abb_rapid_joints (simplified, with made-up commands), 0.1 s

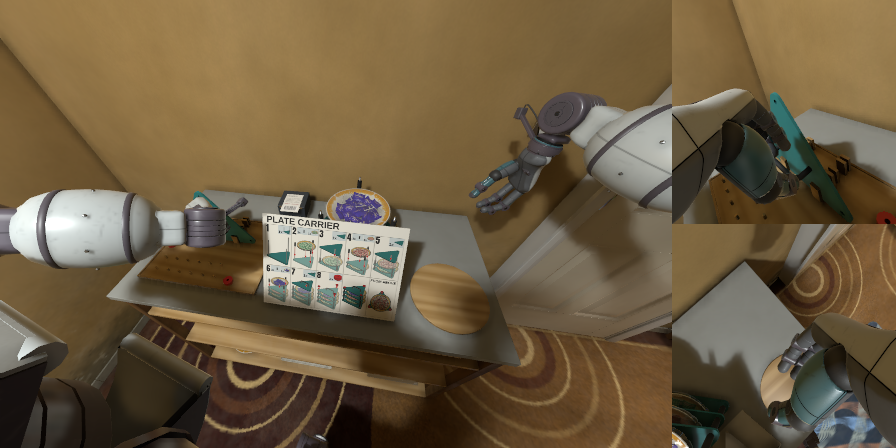R joints 93 40 -80 79 92 -94 102, 748 -171 292, -34 63 -70, 30 -63 -71, 44, tips 22 26 153, 30 90 154, 6 90 154. L joints 105 93 -126 133 13 -90 138, 454 580 188, 38 21 -90, -19 -94 -30, 36, tips 22 -30 154, 29 -86 155, 6 -86 154. Torso joints 557. Base. Head 22 46. Camera 118 30 709, 65 26 -72, 37 -93 0
T_ROB_R: MoveAbsJ [92.8,39.8,-80.1,78.8,92.5,-94.2,101.9], v10, fine, tool0;
T_ROB_R: g_MoveTo 44.0;
T_ROB_R: Set_thumb [21.7,25.6,153.0];
T_ROB_R: Set_index [30.3,89.8,154.5];
T_ROB_R: Set_middle [5.8,90.2,154.2];
T_ROB_L: MoveAbsJ [105.0,93.5,-125.8,133.5,13.2,-90.4,137.6], v10, fine, tool0;
T_ROB_L: g_MoveTo 35.5;
T_ROB_L: Set_thumb [21.7,-30.2,153.6];
T_ROB_L: Set_index [29.4,-86.1,154.9];
T_ROB_L: Set_middle [5.9,-86.1,154.4];
Set_torso [557.2];
Set_base [0.0,0.0,0.0];
Set_head [22.0,45.7];

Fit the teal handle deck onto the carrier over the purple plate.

T_ROB_R: MoveAbsJ [92.3,39.6,-80.4,78.4,92.5,-94.0,101.6], v20, fine, tool0;
T_ROB_R: g_MoveTo 43.9;
T_ROB_R: Set_thumb [21.5,25.7,153.0];
T_ROB_R: Set_index [30.3,89.7,154.5];
T_ROB_R: Set_middle [5.9,91.1,154.2];
T_ROB_L: MoveAbsJ [99.6,95.9,-127.9,133.3,-1.2,-86.6,138.2], v300, fine, tool0;
T_ROB_L: g_MoveTo 35.8;
T_ROB_L: Set_thumb [21.8,-29.9,153.7];
T_ROB_L: Set_index [29.4,-86.3,155.0];
Set_torso [559.5];
Set_base [0.1,0.0,0.0];
